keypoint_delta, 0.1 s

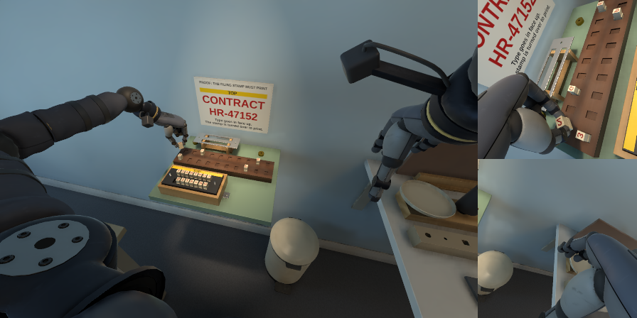R 227 225 217, 0 100 0, 52 0 85, 96, tips 15 -12 123, 21 106 124, 4 106 125, -13 107 122, -28 104 102. L -221 454 568, -1 100 0, -85 0 -53, 2, tips 15 -34 125, 16 -59 126, 6 -44 67, -10 -41 60, -21 -40 54. Camera 1353, 0 69 73, 100 0 0

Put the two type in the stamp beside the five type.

R500500500 L501501480502499506500499489t500492498i501508498m500500501r500500500l500501501
